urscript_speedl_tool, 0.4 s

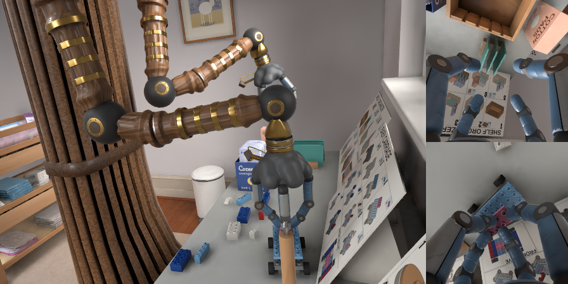R 119 416 659, 0 100 0, 99 0 -17, 12, tips 0 -15 178, 34 0 178, -1 16 178, -30 0 177. L 244 260 1256, 31 95 2, -66 20 73, 80, tips 0 50 179, 50 0 179, 0 -50 179, -50 0 179. Camera 526, -4 29 96, 99 13 0

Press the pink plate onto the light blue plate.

speedl(in_tool([-0.002, 0.002, 0.052, 0.01, 0.01, -0.01]), a=5) # right
rq_move(255) # right
set_thumb([0.000, 0.000, 0.000]) # right
set_index([0.000, 0.000, 0.000]) # right
set_middle([0.000, 0.000, 0.000]) # right
set_ring([0.000, 0.000, 0.000]) # right
speedl(in_tool([0.000, 0.000, 0.000, 0.00, 0.00, 0.00]), a=5) # left
rq_move(151) # left
set_thumb([0.000, 0.000, 0.000]) # left
set_index([0.000, 0.000, 0.000]) # left
set_middle([0.000, 0.000, 0.000]) # left
set_ring([0.000, 0.000, 0.000]) # left
